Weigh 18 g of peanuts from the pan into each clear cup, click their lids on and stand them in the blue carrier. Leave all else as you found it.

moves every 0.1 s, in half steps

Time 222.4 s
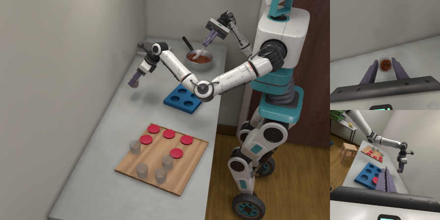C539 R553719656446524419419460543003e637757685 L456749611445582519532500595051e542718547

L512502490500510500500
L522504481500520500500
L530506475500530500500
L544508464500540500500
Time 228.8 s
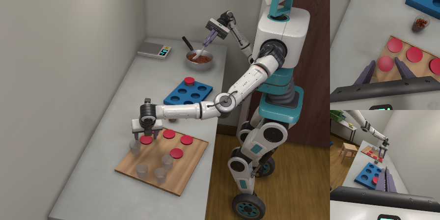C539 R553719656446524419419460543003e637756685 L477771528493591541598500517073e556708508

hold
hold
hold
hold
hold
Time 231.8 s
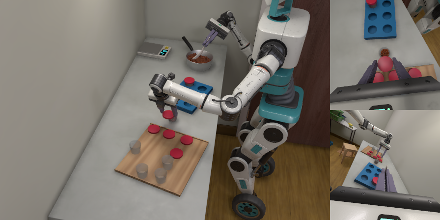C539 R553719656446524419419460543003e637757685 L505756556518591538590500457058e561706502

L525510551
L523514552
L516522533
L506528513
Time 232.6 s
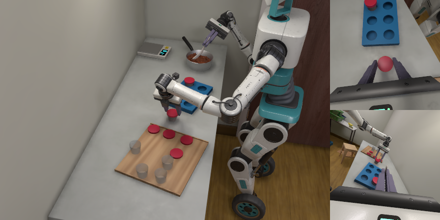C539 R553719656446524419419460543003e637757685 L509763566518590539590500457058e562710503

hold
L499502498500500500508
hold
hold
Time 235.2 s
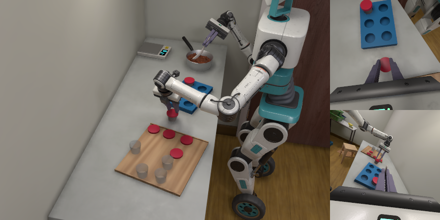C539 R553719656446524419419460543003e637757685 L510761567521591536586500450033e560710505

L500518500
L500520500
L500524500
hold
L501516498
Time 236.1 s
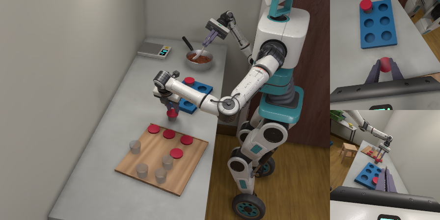C539 R553719656446524419419460543003e637757685 L510761566521591536586500450033e560710505

hold
hold
L500506500
L500514500
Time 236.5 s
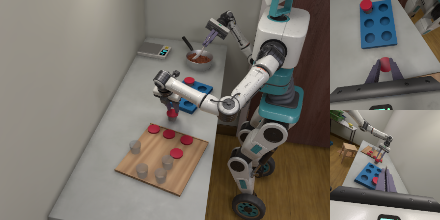C539 R553719656446524419419460543003e637757685 L510761566521591536586500450033e560710505

L500522500
L500528500
L500536500
L500540500
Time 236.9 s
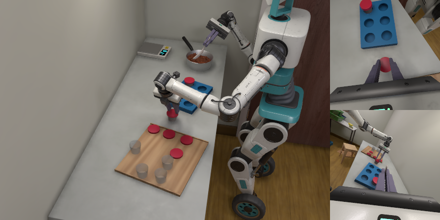C539 R554719656446524419419460543003e637757685 L510762567521591537586501450033e561710505

L500536500
L500528500
L500514500
L500500500
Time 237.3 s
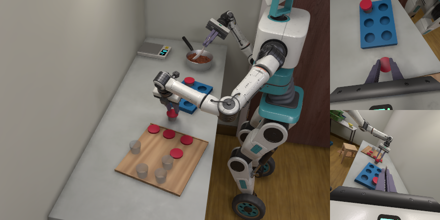C539 R554720656446524419419460543003e637757685 L510762567521591536586500450033e560710505

L500492500
L500488500
L500490500
hold
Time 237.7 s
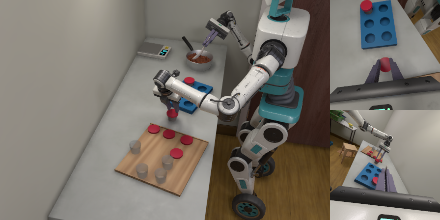C539 R553719656446524419419460543003e637757685 L510760567521591536586500450033e560710505

hold
L500500500500500500536
hold
hold
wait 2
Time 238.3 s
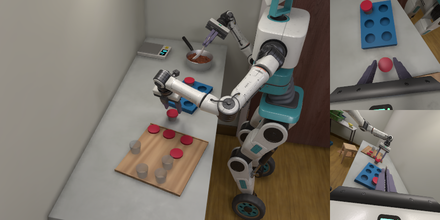C539 R553719656446524419419460543003e637757685 L510760566521591536586500450060e560709505

hold
L500502500
L499510496
L496518495
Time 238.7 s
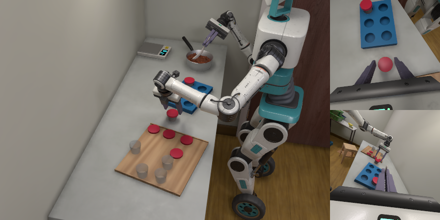C539 R553719656446524419419460543003e637757685 L510761566521591536586500450069e560710505

L496522493502500499500
L496522495
L499512496
hold
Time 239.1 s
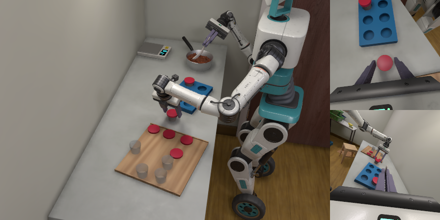C539 R553719656446524419419460543003e637757685 L509765565521590537586500450069e561711505

L500500500
L500500500500500500487
hold
hold
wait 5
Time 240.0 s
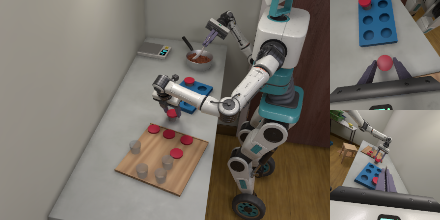C539 R553719656446524419419460543003e637757685 L509765565521590537586500450060e561711505

hold
hold
hold
L500488500
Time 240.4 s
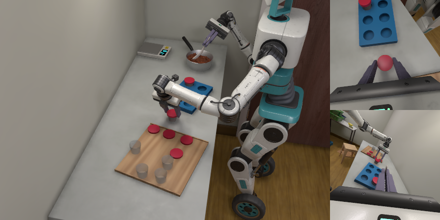C539 R553719656446524419419460543003e637757685 L509765565521590537586500450057e561711505

L500472500
L499452502500498500500
L497438505500494500500
L501444516500482500500
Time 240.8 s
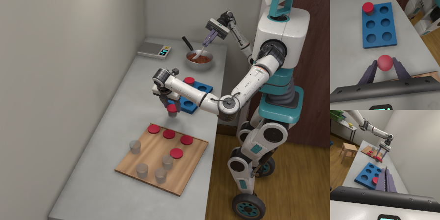C539 R553719656446524419419460543003e637757685 L509755565520591537588500452057e560708505

L501458531500468500500
L500480544500452500500e513500488
L499494552500438500500
L500500558502432499500
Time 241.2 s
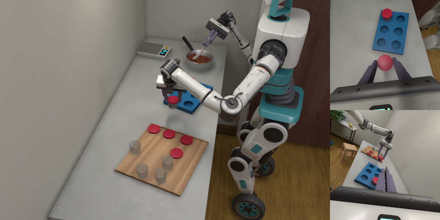C539 R553719656446524419419460543003e637757685 L509750574506591541599500484057e562707502

L500498558502432499500
L502500558500430500500
L504502557500430500500
L505500553502432499500
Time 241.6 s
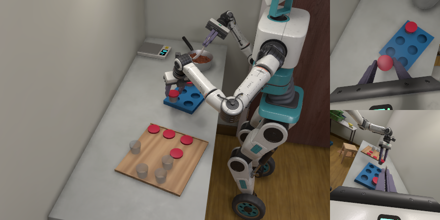C539 R553719656446524419419460543003e637757685 L510750587484591538593501536057e563708502

L506498550502434499500
L507498544502440499500
L505500538502448499500
L505500530502458499500
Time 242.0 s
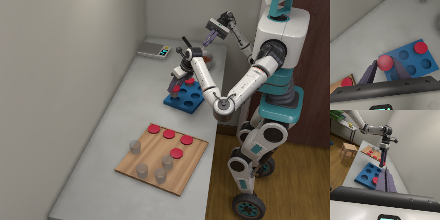C539 R553719656446524419419460543003e637757685 L511750596470591530572500570057e557715512

L505500524502468499500
L504500515499478498500
L503500510499486498500
L501500504500494500500
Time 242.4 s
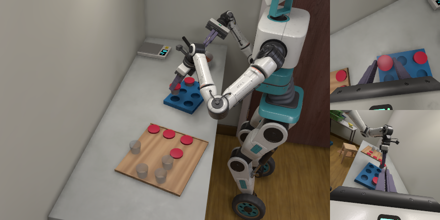C539 R553719656446524419419460543003e637757685 L512750601465591523554500584057e553718519

hold
hold
hold
hold
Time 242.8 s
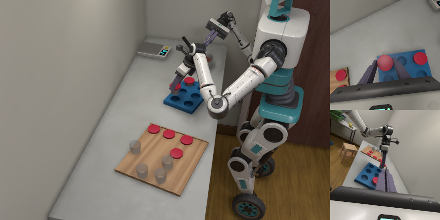C539 R553719656446524419419460543003e637757685 L512750601464591523553500585057e553719519

L500510500
L499522498
L499534498
L499544498
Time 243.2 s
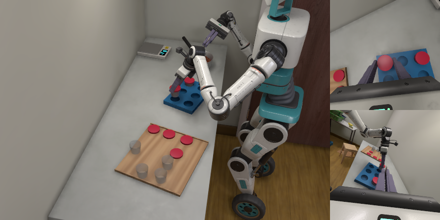C539 R553719656446524419419460543003e637757685 L512754601464591523553500585057e555720518

L500542500
L500536500
L500528500
L500522500
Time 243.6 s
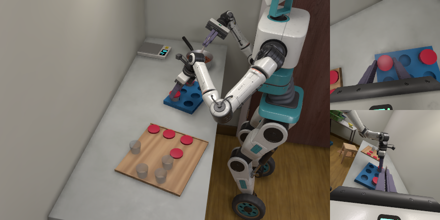C539 R553719656446524419419460543003e637757685 L511762601464591523553500585057e557722517

L500512500
hold
hold
L499502498500500500511
hold
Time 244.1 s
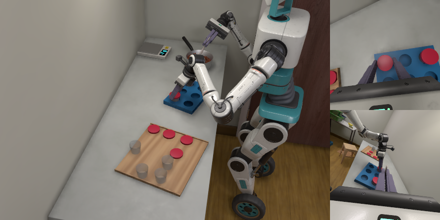C539 R553719656446524419419460543003e637757685 L512764601464590523553500585057e558722516

hold
hold
hold
hold
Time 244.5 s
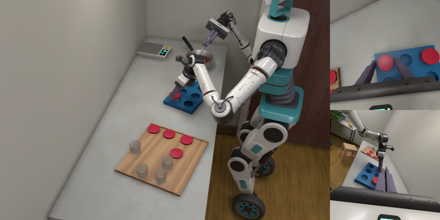C539 R553719656446524419419460543003e637757685 L511764600464591523553500585068e558722516

L501492502
L501482502
L496468495500496500500
L492454486500494500500
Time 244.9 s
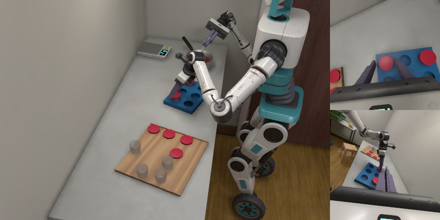C539 R553719656446524419419460543003e637757685 L511759600464591522552500586068e557721517

L482454468499488502500
L471468444499476502500
L460482426499468504500
L457494419499466504500
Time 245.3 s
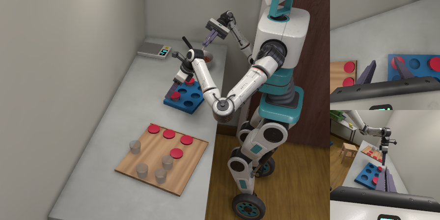C539 R553719656446524419419460543003e637757685 L505753589459590516538501593068e558716512

L457498417499466504500
L457498417499466504500
L457500417499466504500
L457500417499466504500
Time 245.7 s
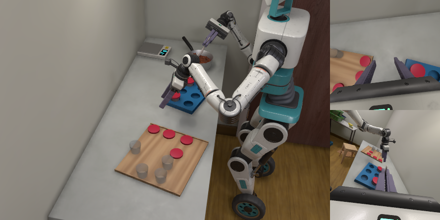C539 R553719656446524419419460543003e637757685 L495752568453588502509502600068e562711504

L457500417499466504500
L457498417498466507500
L459498416498464507500
L459498416499464504500
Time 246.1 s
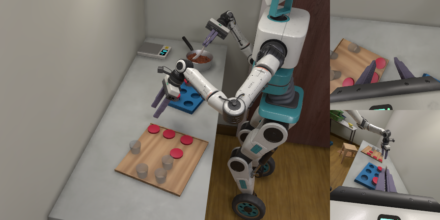C539 R553719656446524419419460543003e637757685 L485752550451586489482503598068e565708500

L459500416499466504500
L461500418499466504500
L461498416497466505500
L459496416498466507500
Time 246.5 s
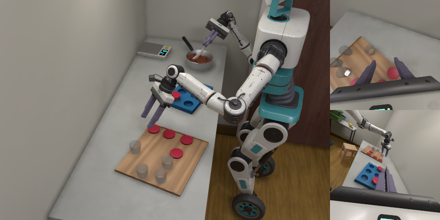C539 R553719656446524419419460543003e637757685 L478752533452585477461502592068e565707499

L461498418500466506500
L461498418499466504500
L462498421497468505500
L467500428497470505500
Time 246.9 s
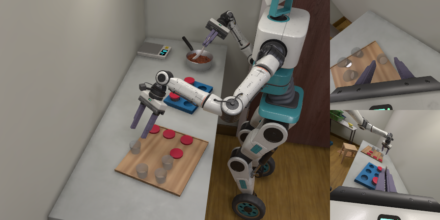C539 R553719656446524420419460543003e637757685 L468752513458583464436501577068e563708502

L475500443499476504500
L483500463499484502500
L490498480499492502500
hold
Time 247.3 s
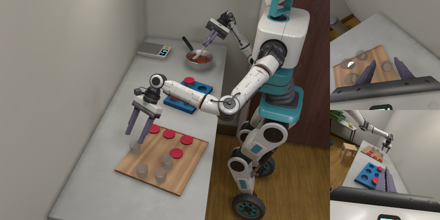C539 R553719656446524419419460543003e637757685 L465751506460582459428500570068e560708505

hold
hold
L496508499
L494516500
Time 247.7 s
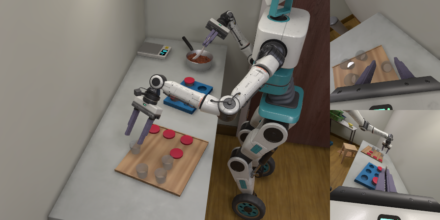C539 R553719656446524419419460543003e637757685 L464753506460582459428500570068e560709505

L496530499
L498544499
L498550501
L498548501
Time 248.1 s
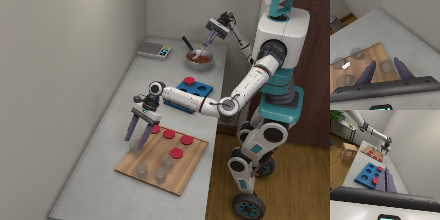C539 R553719656446524419419460543003e637757685 L464762506460582459428500570068e560711506

L500536500
L500522500498500501500
L500510500
hold
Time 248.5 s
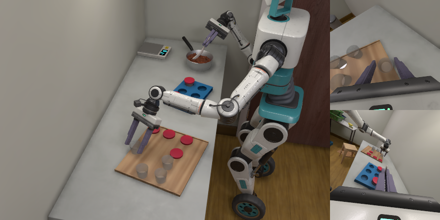C539 R553719656446524419419460543003e637757685 L464766506460582458428500570068e561713506

hold
L500500500500500500481
hold
hold
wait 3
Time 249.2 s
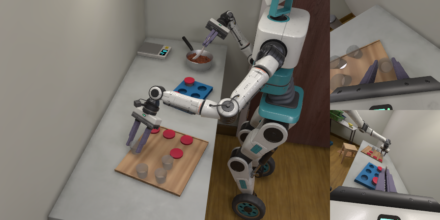C539 R553719656446524419419460543003e637757685 L464766506460582458428500570051e561713506

hold
hold
L500486500
L502470499
L504444501
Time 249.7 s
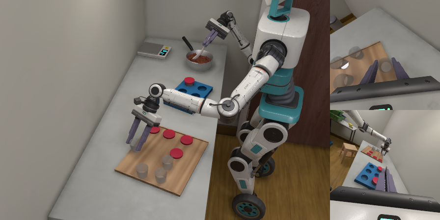C539 R553719656446524419419460543003e637757685 L464762506460582458428500570051e561712506

L511428503
L528436509e510482483
L543456512
L543478512
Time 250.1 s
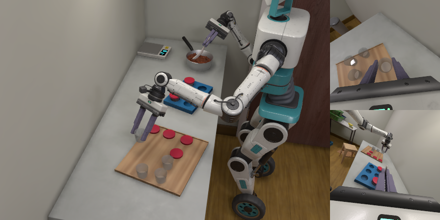C539 R553719656446524419419460543003e637757685 L471749508459581458429500570051e563708502

L532492509
L516500506
hold
hold
B500500499
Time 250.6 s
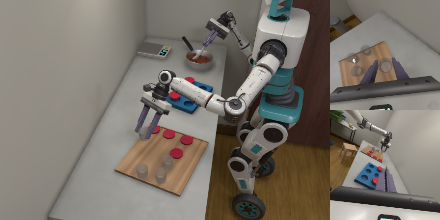C539 R553719656446524419419460543003e637757685 L474749509460582458428500570051e565706499

B500500494
B500500484
L500500500 B500500473
R501500502 L499500502 B500500462
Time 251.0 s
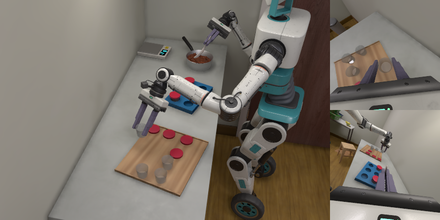C539 R555719659443524421420460546003e640757685 L471749514459582460431500572051e560706503

B500500452
R501500502 B500500443
L501500502 B500500436
B500500430
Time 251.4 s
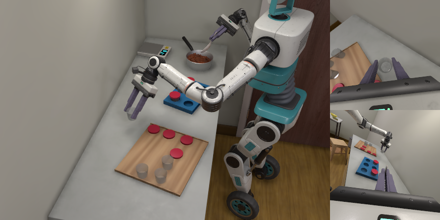C539 R566719675430524433430460559003e654757685 L456749548452582468445500583051e543706520

L501500502 B500500426
B500500424
R502500499 B500500423
B500500424
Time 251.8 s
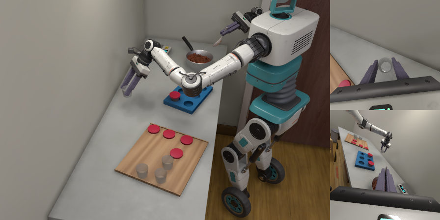C539 R581719690418524449443460572003e671757682 L448749588447582478463501593051e526707546

B500500427
R500500500 B500500432
B500500438
B500500445
